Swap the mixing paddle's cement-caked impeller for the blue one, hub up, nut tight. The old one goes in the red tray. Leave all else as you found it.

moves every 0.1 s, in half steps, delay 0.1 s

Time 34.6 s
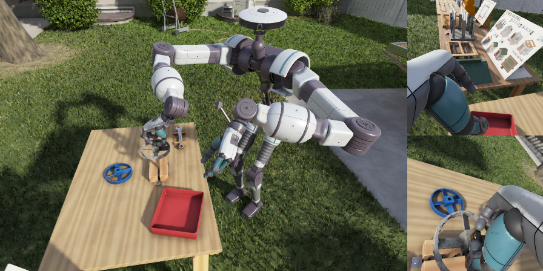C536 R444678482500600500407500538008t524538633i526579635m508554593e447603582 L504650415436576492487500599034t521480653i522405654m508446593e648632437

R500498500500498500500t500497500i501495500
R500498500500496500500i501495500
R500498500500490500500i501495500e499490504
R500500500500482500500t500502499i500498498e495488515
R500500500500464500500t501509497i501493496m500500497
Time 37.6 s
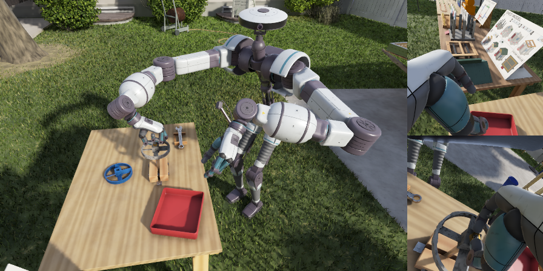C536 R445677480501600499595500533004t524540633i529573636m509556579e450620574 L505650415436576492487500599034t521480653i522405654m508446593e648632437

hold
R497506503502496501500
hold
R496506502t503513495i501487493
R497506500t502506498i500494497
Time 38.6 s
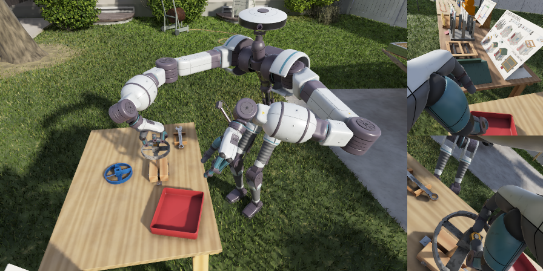C536 R445678479500600500596500529006t523538632i529574636m509556579e451620571 L505650415436576492487500599034t521480653i522405654m508446593e648632437

R494500500500562500500t500493500i499507500m500499502e465506562
R494498500500592500500t500495501i498509500m500499507
R493496502498612499500t501498501i498506500m500500507e441502629
R496496505497620497500t501501501i498502500m500500508
R496494505496614499500m500500507e451482635
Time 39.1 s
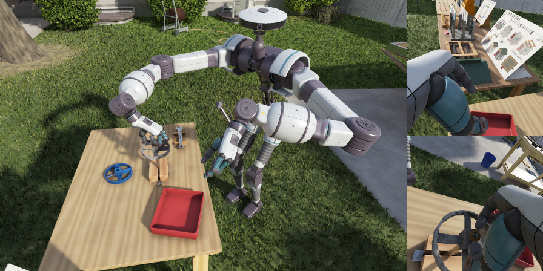C536 R443677479498600502586502448014t524534634i526583635m509555588e440620594 L504650415436576492487500599034t521480653i522405654m508446593e648632437

R497496503494604498500t500501500m500499506e464462617
R499498502494594498500e477444594
R500498503496584499500
R500500503497574497500
R500500503497568497500e500436534
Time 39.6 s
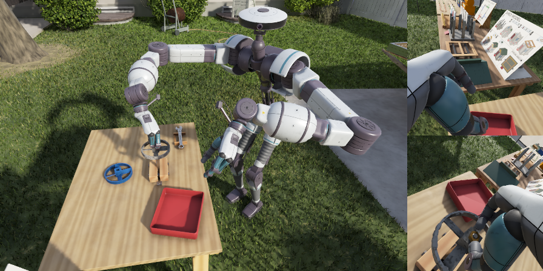C536 R443677480499600501534501406013t524534634i526582635m508554592e435608615 L505650415436576492487500599034t521480653i522405654m508446593e648632437

R499500502497566500500
R502498501499564502500
R502498501499562502500
R502500501500560500500e507468498
R500502503500564500500
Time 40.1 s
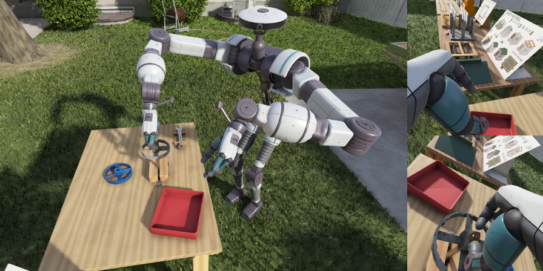C536 R443677481500600500480500402013t524535634i526582635m508554592e437593617 L505650415436576492487500599034t521480653i522405654m508446593e648632437

R500502503500568500500
R500498500499572502500
R502500501500580503500
R503502503502592501500e519484432
R504502501502604501500
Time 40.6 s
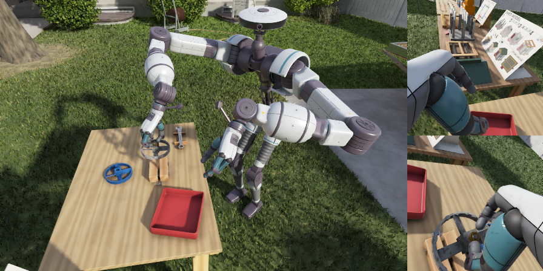C536 R443677482501600499419501442013t524535634i526582635m509554592e439590608 L504650415436576492487500599034t521480653i522405654m508446593e648632437

R504502501503612503500e536488391
R504502501503618503500e543494384
R504502501504620501500
R506504500504620501500e547526385
R507506498504620501500
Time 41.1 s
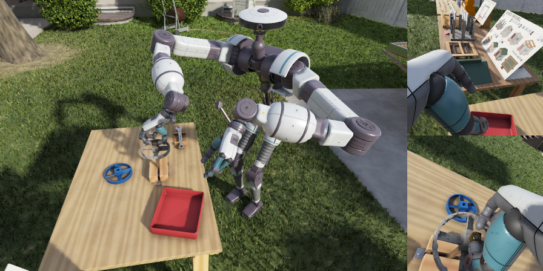C536 R444678482501600498404501528013t524535634i526582635m509554592e448591583 L505650415436576492487500599034t521480653i522405654m508446593e648632437

R506502500504602501500e541534413
R504506501506560500500
R502500501
hold
hold
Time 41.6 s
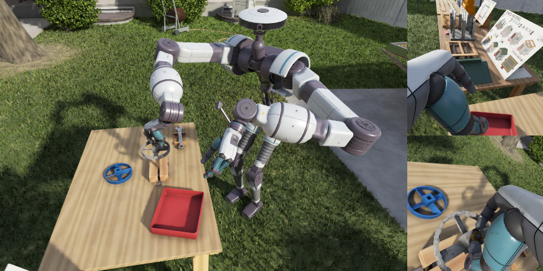C536 R444678482499600500427500569013t524535634i526582635m509554592e453596572 L504650415436576492487500599034t521480653i522405654m508446593e648632437

R502500501500492500500i500499500
R501500498500486500500t500504500i500495500
R500500500500486500500
R500500500498490499500t500504500i501495500
R499500502498488499500i501495500
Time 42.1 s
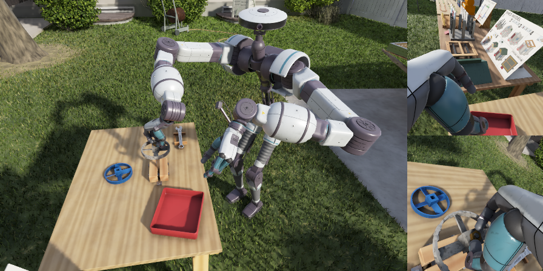C536 R445678482500600500422500562007t524538634i526577636m509554592e453595574 L504650415436576492487500599034t521480653i522405654m508446593e648632437

R500498500500482500500i501495500
R500500500502466501500t500497500i500495500e492482522
R498500499500448500500t500500499i500498499
R497500500500422500500t501505498i501495497m500500498e473474561
R497500500498400499500t501509496i502492495m500499496
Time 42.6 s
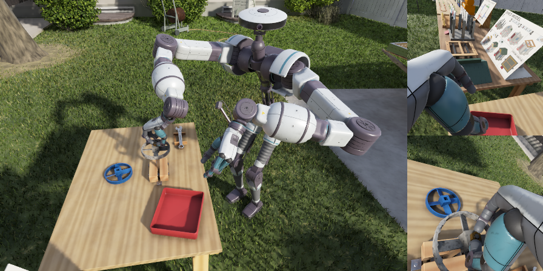C536 R444678482500600501402499522004t525539633i527574635m509554591e449591581 L504650415436576492487500599034t521480653i522405654m508446593e648632437

R497498500498388499500t501509496i502490495e460478601
R496498499498386499500t501509496i502489495m500500496
R497498497497386500500m500500496e464500606
R498500499497388500500t501510496m500500496
R498500499497400500500m500500496e476506585
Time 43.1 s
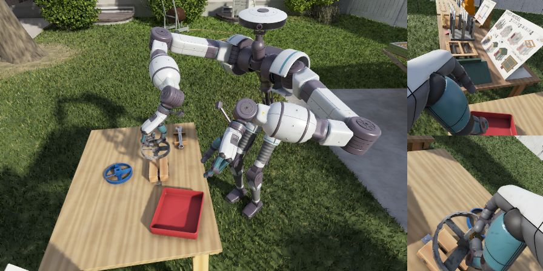C536 R443678481499600501427500432003t524540633i527573636m509553585e440589606 L504650415436576492487500599034t521480653i522405654m508446593e648631437

R498500499498412499500m500500496e486502559
R500500497500420497500
R500500497500428497500m500501497e490518533
R498500499497434497500
R498500499497438497500
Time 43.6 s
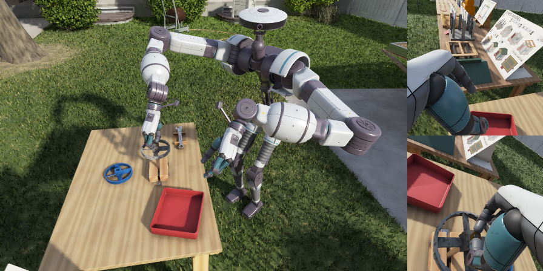C536 R443678481499600501478501403003t524540633i527573636m509554580e437592616 L504650415436576492487500599034t521480653i522405654m508446593e648631437

R498500499498440499500m500501498e491538508
R500500497500442500500
R500500497500442500500e492556493
R500500500500440497500
R500500500500434497500e498566472
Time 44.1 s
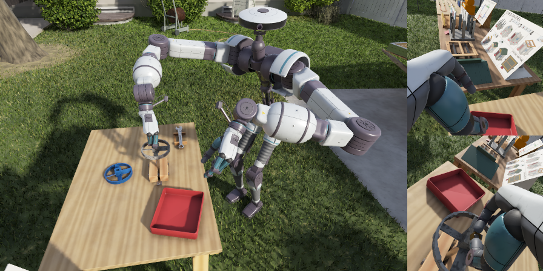C536 R443678480499600500529500404004t524540633i527573636m509555579e435605616 L504650415436576492487500599034t521480653i522405654m508446593e648632437

R501502498501424498500
R501502498503416500500e512554434
R501502498503406500500
R504502498503394500500e533532386
R504502498501388498500
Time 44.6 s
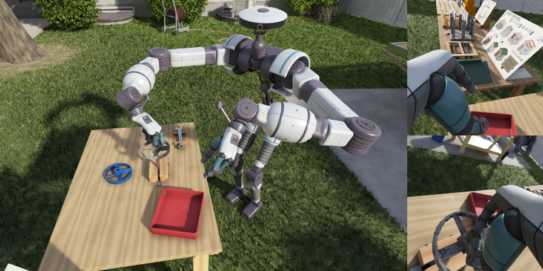C536 R444677479500600499591500459003t524540633i527573636m509555579e439618598 L504650415436576492487500599034t521480653i522405654m508446593e648632437

R504504498503386500500e557506367
R504504501503386503500
R504502501503392503500e565488379
R503502500504430501500
R501502498504470501500
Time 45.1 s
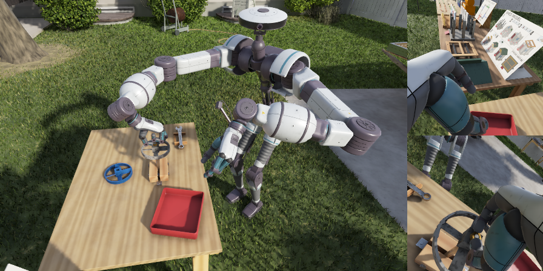C536 R445677479501600499593499536004t525540633i527573636m509555579e451618571 L505650414436576492487500599034t521480653i522405654m508446593e648632437

hold
hold
hold
R500502500t501505498i501494497
R500502500502502501500t501500500i500499500
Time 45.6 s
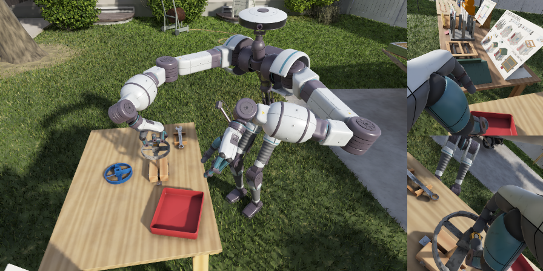C536 R445677480500600499593500537004t525540633i527573636m509555579e452618570 L504650415436576492487500599034t521480653i522405654m508446593e648632437

R500502500502504501500t500499500i500501500
R500502500502510501500t500499500
R498502499500522500500t500499500i500501500
R497502500500540500500t500498500i500502500
R496500502500572500500t500495500i499506500m500500501e457504574
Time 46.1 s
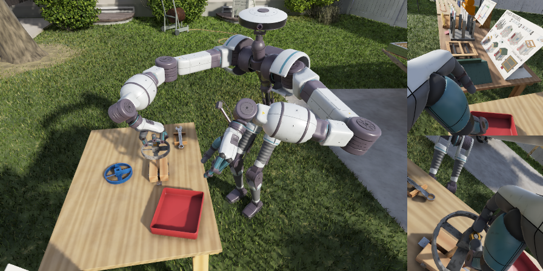C536 R445678479500600500597500522006t525538633i527575636m509555579e450619574 L505650414436576492487500599034t521480653i522405654m508446593e648632437

R493498502500600500500t500493500i499509499m500499507
R492494503498616499500t500494501i499506500e439492635
R493494505497618497500t499499501i499502500m500500507e446484641
R497492503496610499500t500502500m500500507e458472628
R499494502496602499500t500503500m500500507e470466611
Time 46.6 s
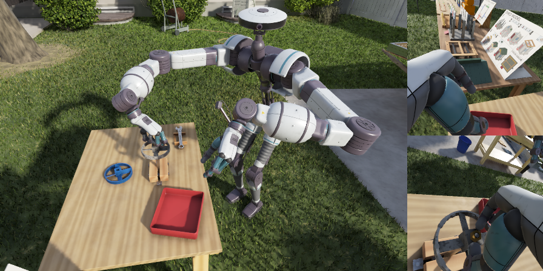C536 R443677480499600502577502436015t524533633i526582635m509554588e438615602 L504649415436576492487500599034t521480653i522405654m508446593e648631437

R500498500496590499500e481454589
R499500502496580499500
R499496502494572500500e498432546
R499500504497568500500
R500498503497564500500
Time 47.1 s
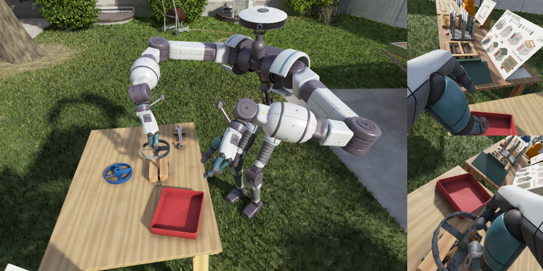C536 R443677480500600501519501402013t524535633i526582635m509554592e436601616 L504650415436576492487500599034t521480653i522405654m508446593e648632437

R502498501497560500500e516418500
R502500501499558502500e517430493
R502500501500560500500e508470494
R500502503502566501500e501500493
R497502503499570502500
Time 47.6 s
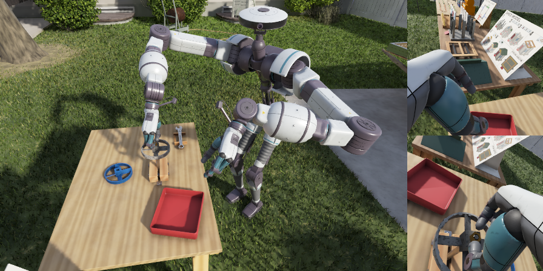C536 R444678481501600500461501408013t524535633i526582635m509554592e438590615 L505650415436576492487500599034t521480653i522405654m508446593e648632437

R497496500500574503500
R502496501502584501500e519474445
R504498501502598501500
R504498501502608501500e532482406
R504504501503614503500e539492388
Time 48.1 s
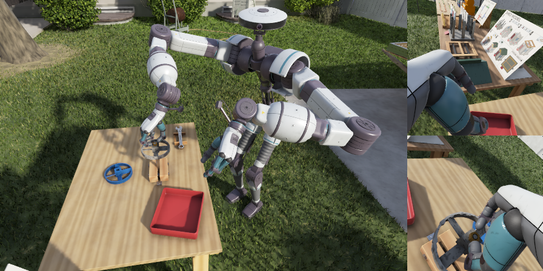C536 R444677482502600499411501455013t524535633i526582635m509554592e442587602 L505650415436576492487500599034t521480653i522405654m508446593e648632437

R503504500503618503500e545498381
R506506500504620501500
R506504500504620501500e547528387
R507502501506618500500
R507502501506590500500e537530424
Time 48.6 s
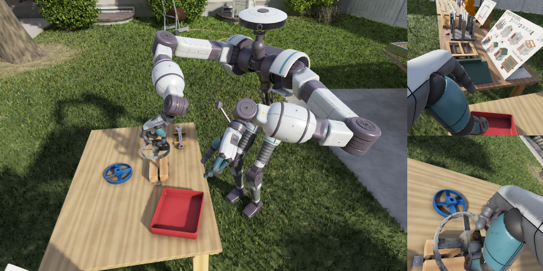C536 R444677482500600498415501552013t524535633i526582635m509554592e452591577 L504650415436576492487500599034t521480653i522405654m508446593e648632437

R504502501506546500500
R502498501503514500500
hold
R502500501
R501502498502496501500i501498500
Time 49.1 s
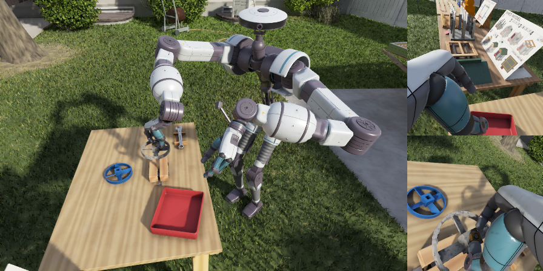C536 R445677482500600500428500569013t524535633i526582635m509554592e454593572 L504650415436576492487500599034t521480653i522405654m508446593e648632437

R500502497502488501500t500503500i501495500
R498500499500482500500i501495500
R499498502500486500500t500504500i500495500
R500498503500490500500i500495500
R500500500500488500500i500495500
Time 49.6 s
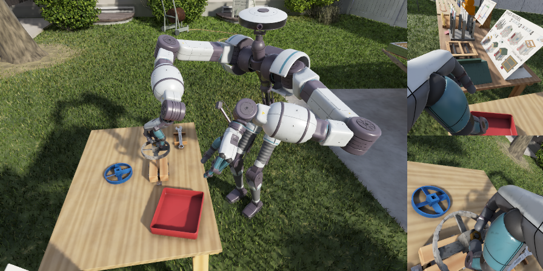C536 R445678482500600500421500561006t525538634i526576636m509554592e454592573 L504650415436576492487500599034t521480653i522405654m508446593e648632437

R498500499500480500500t500502500i500500499
R500500500500464500500t500501498i501498498
R497500500500444500500t500504497i501494496m500500497e482476542
R496500502498420499500t501508496i502490496m500499496
R497498500498400499500i502490496e464474588
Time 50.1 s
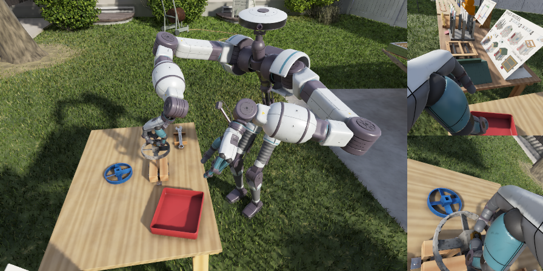C536 R444678482500600501404500527004t524540632i527574634m509554590e450588581 L504650415436576492487500599034t521480653i522405654m508446593e648632437

R497498500498390499500t501509497i502490496m500500496
R497498497497386500500m500500496e461490606
R497500497497386500500t501510496i501489495m500500496
R498500499498390499500m500500496e466514600
R498500499498402499500e477508578
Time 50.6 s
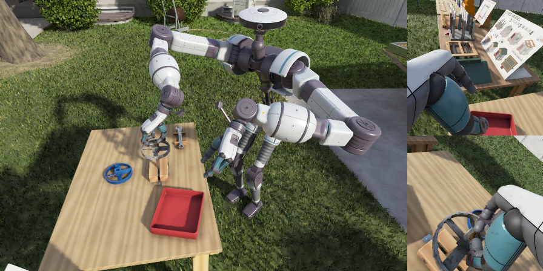C536 R443677481499600501423500437003t524540633i527573635m509554584e441587606 L504650415436576492487500599034t521480653i522405654m508446593e648632437

R498500499498414499500i502489495m500500496e486502559
R498500499498424499500
R500500497498432499500m500501497e489518531
R498500499497438497500
R498502499498440496500
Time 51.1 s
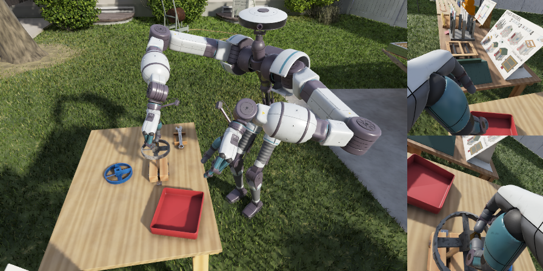C536 R443677481499600501478500403003t524540633i527573636m509555579e438590616 L504650415436576492487500599034t521480653i522405654m508446593e648631437

R498502499500442497500e489544506
R498502499501442498500
R500502497500442500500e491558492
R500502500500440497500
R500502500500434497500
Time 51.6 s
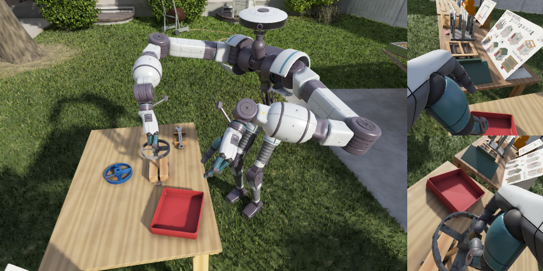C536 R443677480499600500533500406003t524540633i527573636m509555579e435603615 L505650415436576492487500599034t521480653i522405654m508446593e648632437

R501502498501426498500e502568454
R501502498501418498500
R501504498503406500500e521546412
R501504498503396500500
R504504498503388500500e545522372
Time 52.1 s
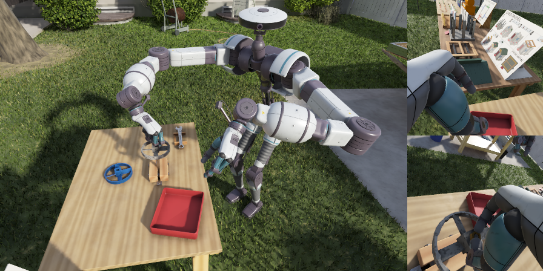C536 R444677480499600499586500449003t525540633i527574636m509555579e439617599 L505650415436576492487500599034t521480653i522405654m508446593e648632437

R504504498503386500500
R504504501504386501500e564498365
R504504501504392501500
R503504500504426501500
R503504500504466501500
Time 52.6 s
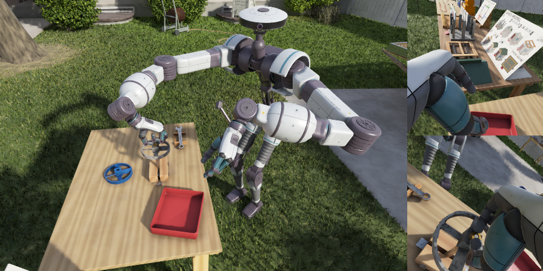C536 R445677479500600498593500536003t525540633i527573636m509555579e451618572 L505650415436576492487500599034t521480653i522405654m508446593e648631437

hold
R499504502504500501500
hold
hold
Rt501505498i501494497
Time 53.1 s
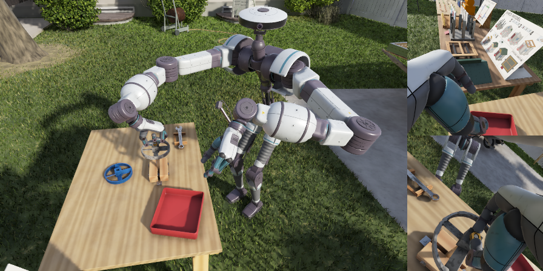C536 R445677480500600500593500537004t524540633i527573636m509555579e453618570 L505650415436576492487500599034t521480653i522405654m508446593e648631437

Rt500501500i500499500
R500504500500504500500t500499500i500501500
R500502500500510500500
R498502499501524498500t500498500i500501500e487498518
R498502499503542500500i500501500
R496500499500572500500t500495501i499505500
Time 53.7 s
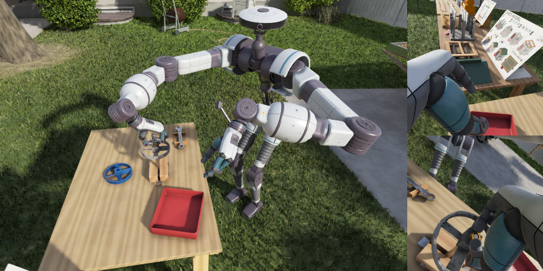C536 R445678479499600501598501517007t524538633i527575636m509555579e450618573 L505650415436576492487500599034t521480653i522405654m508446593e648632437

R494496500500600500500t500494501i499509499m500499506e444500610
R492494506498616499500t500495500i499507499m500498509
R495494506497618497500t500499500i500503500m500500510e446482638
R497496503497612497500t500502500m500501507e458474628
R499496502496602499500t500502500i500499500m500501505
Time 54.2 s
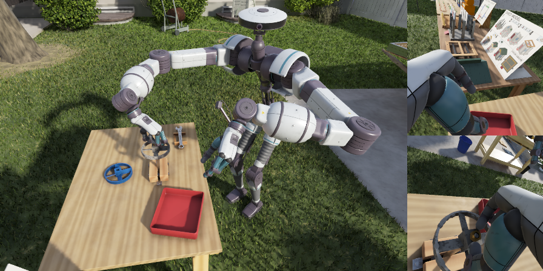C536 R443677480499600502577502437014t524533633i526583636m509554590e438614602 L504650415436576492487500599034t521480653i522405654m508446593e648632437

R500500500496592499500e482450585
R499498502496580499500
R500496503496572499500
R502500504496568499500e505426528
R500500503497564500500
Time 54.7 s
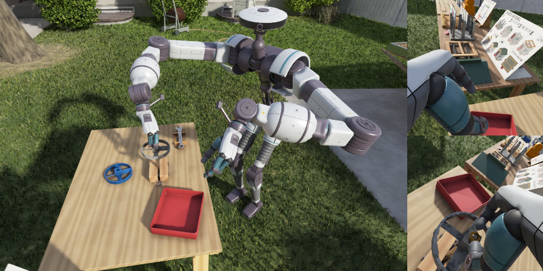C536 R443677480500600500514500401013t524535633i526582635m509554592e436600616 L504650415436576492487500599034t521480653i522405654m508446593e648632437

R502498501498560499500
R502500501500558500500
R500500503500558500500e511462491
R499498502502564501500e504490493
R500502503500570500500
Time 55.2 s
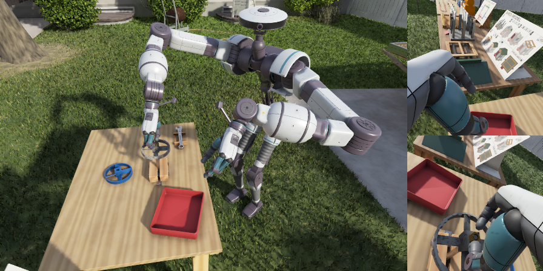C536 R443677481501600501462501407013t524535633i526582635m509554592e439587615 L505650415436576492487500599034t521480653i522405654m508446593e648632437

R500496500499574502500
R502498501500582503500e518478449
R504500501502592501500
R504498498502604501500e533478407
R504506501502612501500
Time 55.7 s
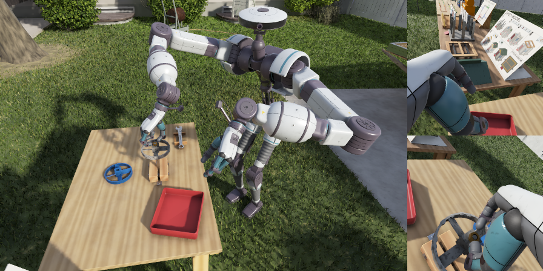C536 R443677482502600499412501452013t524535633i526582635m509554592e443584602 L505650415436576492487500599034t521480653i522405654m508446593e648631437

R503502500503616503500e546494383
R506504502504618501500
R506502500504620501500e550520384
R508504499506620500500
R507504498506598500500
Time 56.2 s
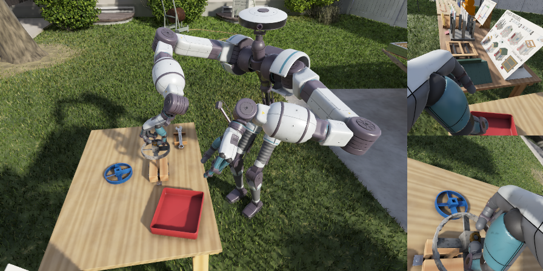C536 R444677482500600498413501549013t524535633i526582635m509554592e453587577 L504650415436576492487500599034t521480653i522405654m508446593e648632437

R506504500504556498500e522524453
hold
hold
hold
hold
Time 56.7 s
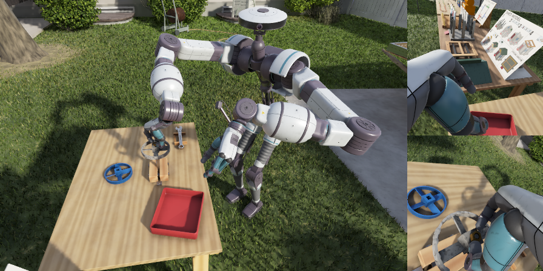C536 R445677482500600500427500569013t524535633i526582635m509554592e455590571 L504650415436576492487500599034t521480653i522405654m508446593e648632437

hold
hold
R498502499
hold
R500500500
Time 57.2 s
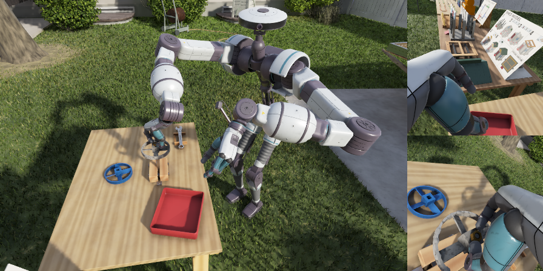C536 R444678482500600500427500569013t524535633i526582635m509554592e456591571 L504650415436576492487500599034t521480653i522405654m508446593e648632437

hold
hold
R500500500500496500500i500499500
R500498500500492500500t500503500i501495500
R500498500500492500500t500504500
R500498500500494500500i501495500
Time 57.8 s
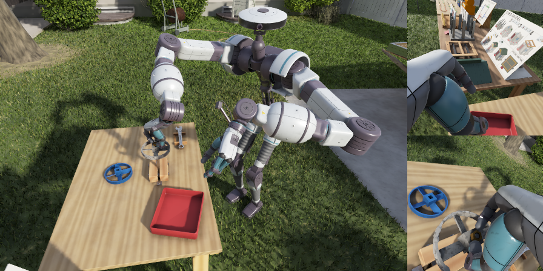C536 R444677481500600500424500565008t524537633i527578635m509554592e455590572 L504650415436576492487500599034t521480653i522405654m508446593e648632437

R500500500500490500500t500503500i500495500
R500500500500482500500i500495500
R499500502499466502500t500502500i499500500
R497500500499446502500t500498500i500499500e483478538
R497500500500420500500t500502498i501495497m500500499
